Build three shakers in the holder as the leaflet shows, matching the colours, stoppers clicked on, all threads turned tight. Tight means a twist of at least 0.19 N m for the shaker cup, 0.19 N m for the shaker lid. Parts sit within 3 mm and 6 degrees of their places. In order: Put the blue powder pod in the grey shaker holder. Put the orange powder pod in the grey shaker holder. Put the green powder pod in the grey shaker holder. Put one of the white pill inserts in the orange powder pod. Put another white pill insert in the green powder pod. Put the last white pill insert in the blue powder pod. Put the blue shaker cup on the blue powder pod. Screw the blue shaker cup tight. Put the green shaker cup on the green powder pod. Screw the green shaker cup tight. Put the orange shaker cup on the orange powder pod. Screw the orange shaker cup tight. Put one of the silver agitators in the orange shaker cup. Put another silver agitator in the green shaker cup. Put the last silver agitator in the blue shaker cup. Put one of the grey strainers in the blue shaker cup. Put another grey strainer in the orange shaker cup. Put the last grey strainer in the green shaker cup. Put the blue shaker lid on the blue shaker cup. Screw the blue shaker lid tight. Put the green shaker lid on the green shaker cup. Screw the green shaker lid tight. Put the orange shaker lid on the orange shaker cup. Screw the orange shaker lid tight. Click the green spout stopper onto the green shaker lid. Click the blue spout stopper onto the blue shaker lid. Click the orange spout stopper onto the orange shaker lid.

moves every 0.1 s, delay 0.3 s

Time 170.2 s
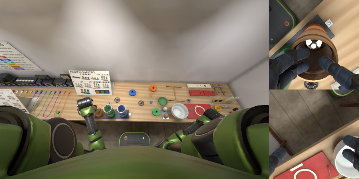C560 R626686271500600500412500548088t500447645i512552647m488552647e540653236 L404692314501600498432503573014t500516645i512484647m488485647e449651225

L501479500500500501500
L506472506497500504500
L512472513494500508500
L516479518492500511500
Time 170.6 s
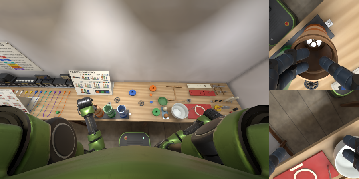C560 R626686271500600500412500548088t500447645i512552647m488552647e540653236 L404689314501600498432502573015t500516645i512484647m488484647e449652225

L516487519492500512500
L512494513
L507497507
hold
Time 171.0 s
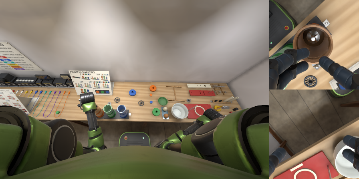C560 R626686271500600500412500548088t500447645i512552647m488552647e540653236 L408683318491599491432500573015t500516645i512484647m488484647e444653231

hold
hold
hold
L502500494500499497500t500505501i500496500m500496500
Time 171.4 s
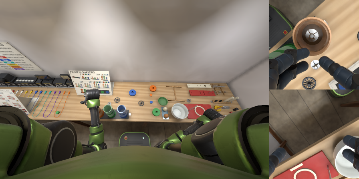C560 R626686271500600500412500548088t500447645i512552647m488552647e540653236 L409682320487599488431500573015t500516645i512484647m488484647e443653233

L506500488500497493500t500513501i500487500m500487500
L510499480500494488500t500521501i500479500m500479500
L513499473500492484500t500525500i500474500m500474500
L515498469499491481500t500527500i500472500m500472500
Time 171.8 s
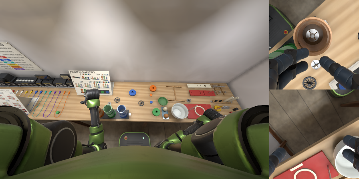C560 R626686271500600500412500548088t500447645i512552647m488552647e540653236 L411682318492599488430502572029t500524646i512478647m488478647e443653232

L516498468499491480500t500524499i500476499m500476499
L515498470499492480500i500484499m500484499
L514500474499493483500
L509510481499495488500
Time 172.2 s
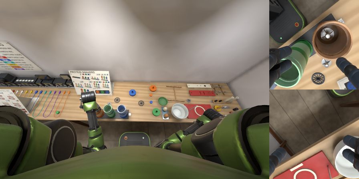C560 R626686271500600500412500548088t500447645i512552647m488552647e540653236 L415682311509599488426515566084t500551646i512450647m488450647e446652228

L505522489
L502535495
L501543498
L501544500
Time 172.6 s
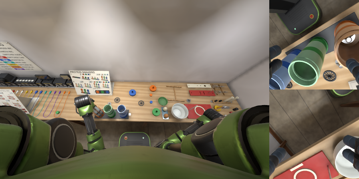C560 R626686271500600500412500548088t500447645i512552647m488552647e540653236 L419685304525596488425527561100t500559645i512442647m488442646e449651224

L502541501
L502536502
L502531503
L501526502
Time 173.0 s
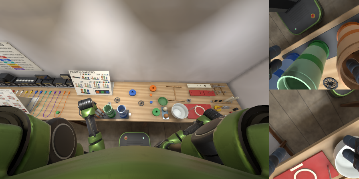C560 R626686271500600500412500548088t500447645i512552647m488552647e540653236 L419697304526596488425528561100t500559645i512442647m488442646e450651221

L500521501
L498514500
L496507499
hold
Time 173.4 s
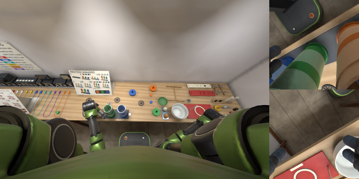C560 R626686271500600500412500548088t500447645i512552647m488552647e540653236 L420706305525596488425528561100t500559645i512442647m488442646e450651221

hold
L499495499
L500488499
L501480498
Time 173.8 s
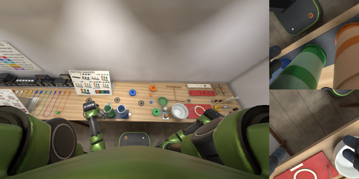C560 R626686271500600500412500548088t500447645i512552647m488552647e540653236 L419708305525596488425527561100t500559645i512442647m488442646e450651221

L501474497
L500469496
L500465496
L500460497
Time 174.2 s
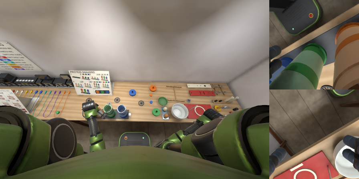C560 R626686271500600500412500548088t500447645i512552647m488552647e540653236 L419702305525596488425527561100t500559645i512442647m488442646e450651221

L500456498
L500459499
L499465500
L496477505499500503500
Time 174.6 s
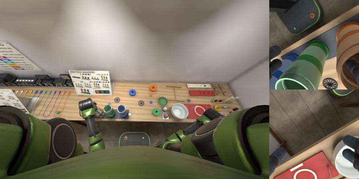C560 R626686271500600500412500548088t500447645i512552647m488552647e540653237 L419691304525596488425527561100t500559645i512442647m488442646e450651222

L493487512499500507500
L488495521499501513500
L484498528499501517500
L481499533499502521500
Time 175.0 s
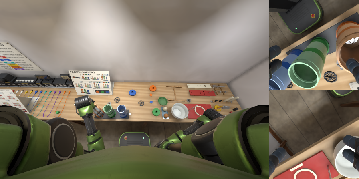C560 R626686271500600500412500548088t500447645i512552647m488552647e540653237 L418682305523597488424525561100t500559645i512442647m488442646e448652225

L480499533499501521500
L483499529500501519500
L486499524500501515500
L491499515500501510500
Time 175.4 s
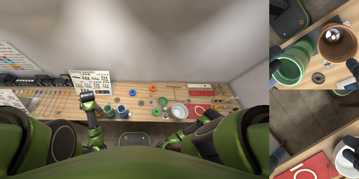C560 R626686271500600500412500548088t500447645i512552647m488552647e540653236 L412682316501599486422509561100t500559645i512442647m488442646e444653232

hold
hold
hold
hold
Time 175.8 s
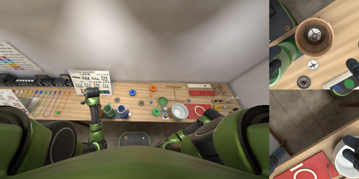C560 R626686271500600500412500548088t500447645i512552647m488552647e540653236 L409682321490598486422501562100t500559645i512442647m488442646e442653237

hold
hold
L500500498
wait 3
L505500506502497500500t500495500i500504500m500505500
L511500515504493499500t500488500i500512500m500513500
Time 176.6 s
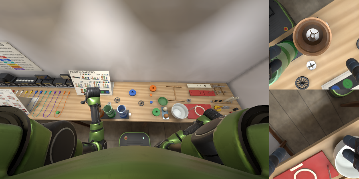C560 R626686271500600500412500548088t500447645i512552647m488552647e540653236 L408682321489598486422500562100t500559645i512442647m488442646e442653237

L520501527506489498500t500487500i500512500
L526502535508485496500t500488500i500512500m500513500
L529510540509483495500t500488500i500512500m500512500
L529520540509483495500t500488500i500512500m500512500
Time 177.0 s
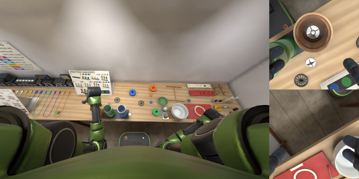C560 R626686271500600500412500548088t500447645i512552647m488552647e540653237 L411682325491599489418499558081t500549645i512451646m488452646e442654239

L525534534507485496500t500488500i500512500m500512500
L520546526506489496500t500488500i500512500m500512500
L513555517504492497500t500488500i500512500m500512500
L508559510503495498500t500493500i500508500m500507500
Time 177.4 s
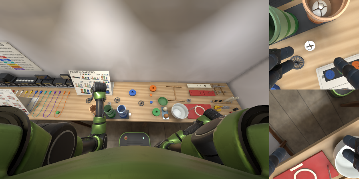C560 R626686271500600500412500548088t500447645i512552647m488552647e540653236 L420688337497600496409499542054t500536645i512464647m488465646e441654248

L505555505t500496499i500503499
L503547502t500497500i500503500m500503500
L501531500t500498500i500501500m500501500
L500517499t500496499i500503499m500503499
